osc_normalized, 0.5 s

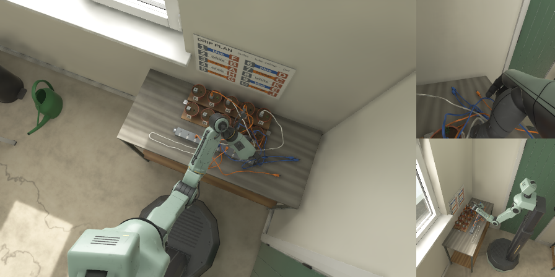R 588 -232 139, 30 -36 -88, -65 -75 9, 49, tips 21 9 149, 19 103 150, 8 52 89, -13 49 80. Base. Camera 230 -150 1519, 22 10 -97, 38 -93 0

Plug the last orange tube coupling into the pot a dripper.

[0.033, 0.057, 0.327, 0.260, -0.226, 0.324, 0.15, 0.000, 0.000, 0.000, 0.000, 0.000, 0.000, 0.000, 0.000, 0.000, 0.000, 0.000, 0.000, 0.000, 0.000, 0.000]
